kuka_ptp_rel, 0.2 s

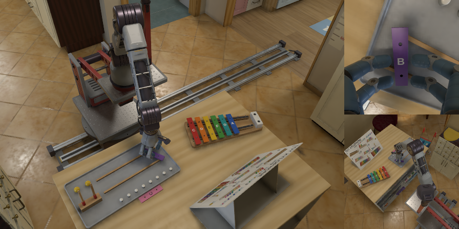R joints 15 30 111 0 39 45, 805 -138 40, 0 0 -100, 50 -87 0, 26, tips 18 -21 130, 18 21 130, -18 21 130, -18 -21 131. Torso joints 333. Base. Camera 1509 -539 1204, -54 39 -75, 56 83 2

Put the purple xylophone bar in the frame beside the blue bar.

PTP_REL {A1 -0.01, A2 1.13, A3 0.48, A4 0.01, A5 -1.61, A6 -0.01}
GRIP(25.5)
